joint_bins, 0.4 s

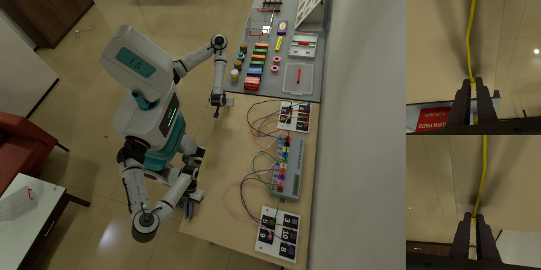R joints 106 52 -133 137 -108 99 1, 285 -370 27, -2 -59 -80, 100 -8 4, 11. L joints 101 49 -126 133 -109 101 -3, 314 349 26, 2 59 -80, -100 -1 -4, 11. Torso joints 310. Base. Camera 594 -500 1129, -28 45 -85, 95 28 -17

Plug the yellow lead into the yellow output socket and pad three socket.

163 151 153 115 157 117 120 0 157 139 158 121 163 116 135 1 127 128 128 128
